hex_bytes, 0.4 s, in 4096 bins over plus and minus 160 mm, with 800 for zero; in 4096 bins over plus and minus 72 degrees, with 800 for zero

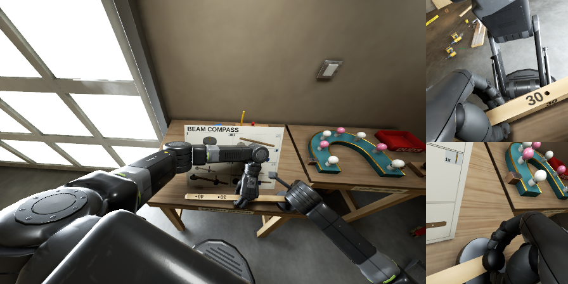R 325 603 243, 0 100 0, 74 -1 67, 26, tips 3 23 123, 25 62 125, 8 66 125, -10 40 59, -22 40 53. L 104 623 245, -28 96 -1, 1 1 100, 24, tips 14 -27 124, 22 -66 125, 6 -66 125, -10 -43 56, -22 -42 51. Base. Head 25 47. Camera 658, 0 73 68, 100 0 0

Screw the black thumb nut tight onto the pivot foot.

7FF8017FC80080080084A88B79E8137F389D80D7F486E80080180B83E7FC806838800800800800800800A0B80A8477FF8067C37FF8007C97FF80480E84D80A81F844800800800800800
